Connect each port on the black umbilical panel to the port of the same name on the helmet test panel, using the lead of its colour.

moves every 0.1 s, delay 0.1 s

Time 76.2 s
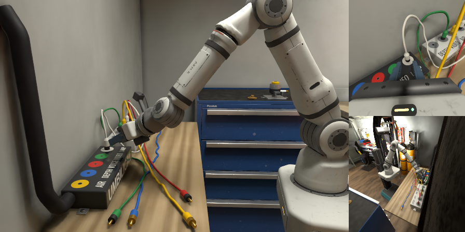C514 R451572453425550544554507584030e560474433

R513493476484510493500
R512494476484510493500
R511495475485510493500
R510495474485510493500
R509497474484510492500
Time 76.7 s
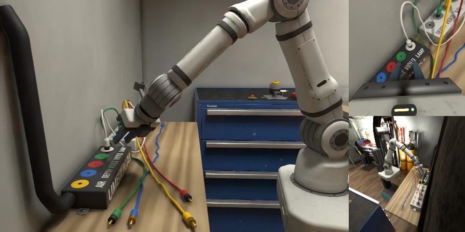C514 R459567440442572538571522567030e568471431

R509498474484510492500
R508499473484509493500
R507500472485509493500
R506501473485510493500
R506502473485510493500
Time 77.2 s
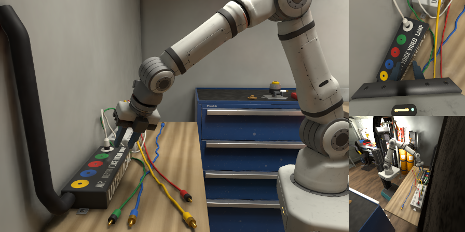C514 R463566425458588524584528547030e568471429

R506502473484510493500
R505502473484510493500
R504504473485510493500
R503506473485509493500
R503507473484509493500
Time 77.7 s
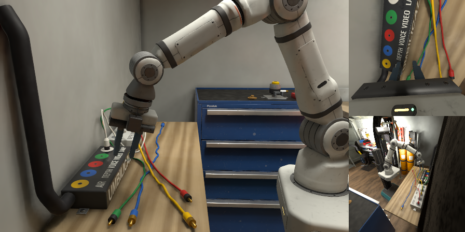C514 R466567411472596504594526522030e565473427

R503507474484510493500
R503509475485510493500
R502511475485510493500
R501513476485509493500
R500516477484509493500
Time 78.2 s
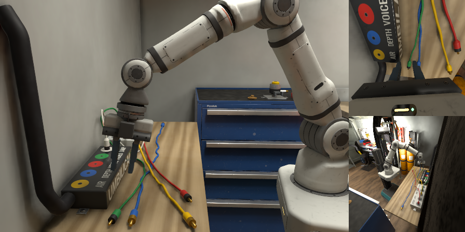C514 R468571398483597483598518501030e559476427

R500518480485510493500
R500519484486509494500
R499515488489507496500
R499511493492505497500
R500505497
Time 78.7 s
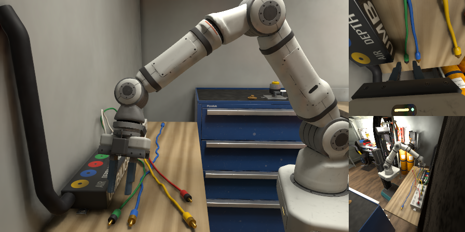C514 R467581387490591459598503481030e552480427

hold
hold
R500506496
R500513493
R500519491499499499500
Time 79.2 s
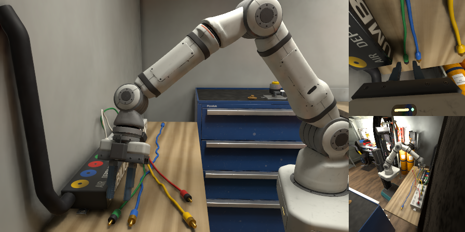C514 R467584385490589456598500479030e551482427

R500520491
R499517492
R500510494
R500504497
hold
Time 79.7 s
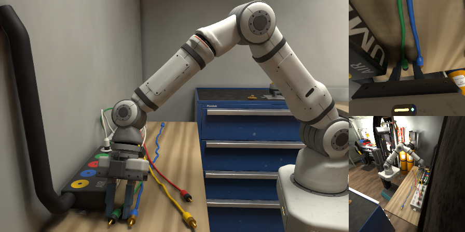C514 R467592381491589455598499479030e546486424

hold
R500500501500500500470
hold
hold
hold
hold
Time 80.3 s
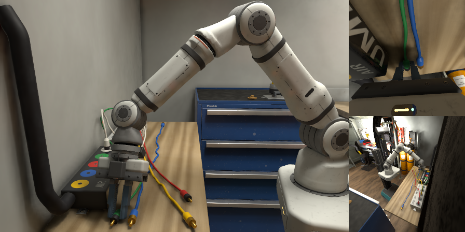C514 R467592381491589455598500479016e546486424

hold
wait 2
R500494500501499501500
R500488502503498502500
R499479505507495504500
R498472509511493505500
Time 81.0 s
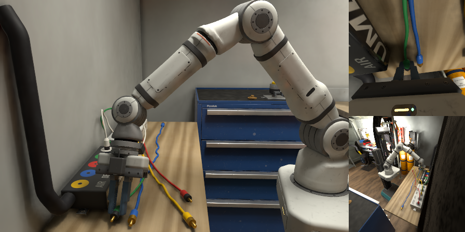C514 R467589382490590458598502482015e547485424

R497467512514491506500
R497467516515490507500
R497469519515490507500
R497471522516490507500
R497474524516490507500
